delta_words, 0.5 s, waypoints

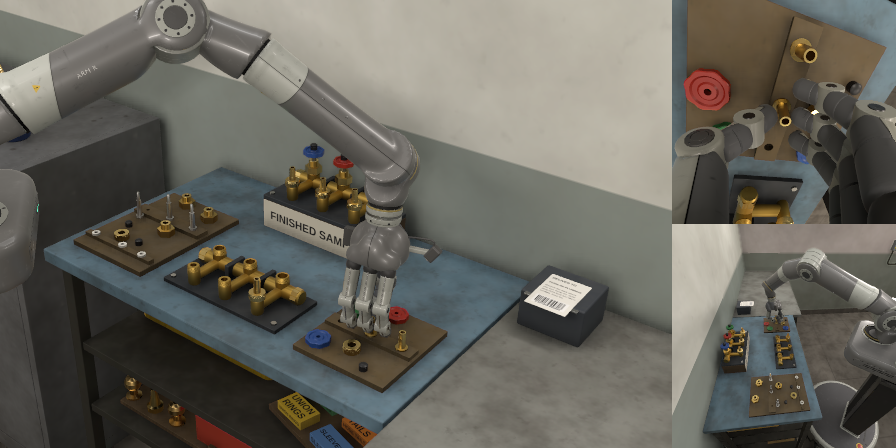R 82 863 1261, -6 99 -14, -39 -16 -91, 13, tips 0 -19 176, 30 17 178, 0 17 178, -30 17 178. Base. Camera 917, 1 48 88, 100 -2 0

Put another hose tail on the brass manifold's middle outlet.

R down 2 tipaway 0 close 13t500508497i500496499m500495498r500496499 B500500500
